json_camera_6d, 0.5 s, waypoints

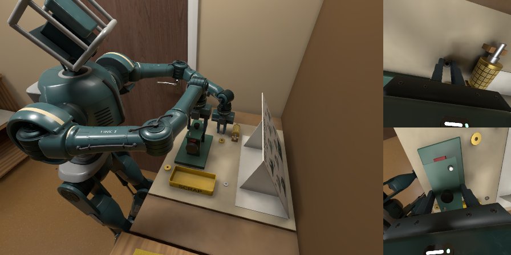R 23 1 893, -2 78 63, 96 18 -19, 62. L 158 19 1079, -2 78 62, 97 18 -19, 18. Base. Camera 715, 2 -78 -63
{"right": {"position": [0.023, 0.001, 0.893], "rotation": [0.263, -0.601, 0.754, 0.965, 0.178, -0.195], "gripper": 0.062}, "left": {"position": [0.158, 0.019, 1.079], "rotation": [0.261, -0.600, 0.756, 0.965, 0.176, -0.194], "gripper": 0.018}, "base": [0.000, 0.000, 0.000]}

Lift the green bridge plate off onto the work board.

{"right": {"position": [0.028, -0.034, 0.860], "rotation": [0.262, -0.600, 0.756, 0.965, 0.180, -0.191], "gripper": 0.053}, "left": {"position": [0.158, 0.021, 1.079], "rotation": [0.259, -0.607, 0.752, 0.966, 0.174, -0.192], "gripper": 0.010}, "base": [-0.001, 0.000, 0.000]}
